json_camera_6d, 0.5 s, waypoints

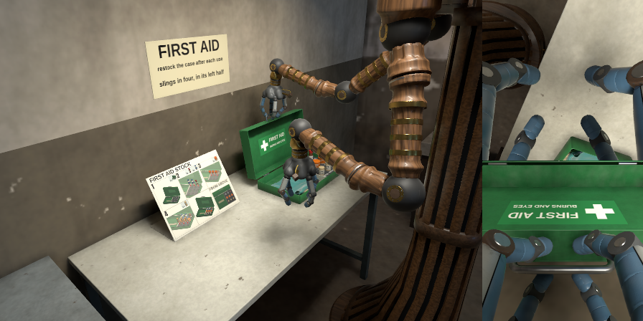R 182 -269 1927, -5 88 48, -100 -2 -6, 42, tips 0 -31 178, 31 0 179, 0 31 179, -32 0 179. L 229 147 1298, 6 92 40, -88 23 -42, 80, tips 0 50 179, 50 0 179, 0 -50 179, -50 0 179. Base. Camera 1678, -5 -92 -40
{"right": {"position": [0.182, -0.269, 1.927], "rotation": [0.044, 0.480, -0.876, -0.998, -0.022, -0.062], "gripper": 0.042, "thumb": [0.000, -0.031, 0.178], "index": [0.031, 0.000, 0.179], "middle": [0.000, 0.031, 0.179], "ring": [-0.032, 0.000, 0.179]}, "left": {"position": [0.229, 0.147, 1.298], "rotation": [0.474, 0.326, -0.818, -0.879, 0.234, -0.417], "gripper": 0.080, "thumb": [0.000, 0.050, 0.179], "index": [0.050, 0.000, 0.179], "middle": [0.000, -0.050, 0.179], "ring": [-0.050, 0.000, 0.179]}, "base": [0.000, 0.000, 0.000]}

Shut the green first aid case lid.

{"right": {"position": [0.182, -0.269, 1.927], "rotation": [0.044, 0.480, -0.876, -0.998, -0.024, -0.063], "gripper": 0.024, "thumb": [0.000, -0.021, 0.179], "index": [0.020, 0.000, 0.179], "middle": [0.000, 0.020, 0.179], "ring": [-0.021, 0.000, 0.179]}, "left": {"position": [0.229, 0.147, 1.298], "rotation": [0.474, 0.326, -0.818, -0.879, 0.234, -0.417], "gripper": 0.080, "thumb": [0.000, 0.050, 0.179], "index": [0.050, 0.000, 0.179], "middle": [0.000, -0.050, 0.178], "ring": [-0.050, 0.000, 0.178]}, "base": [0.000, 0.000, 0.000]}
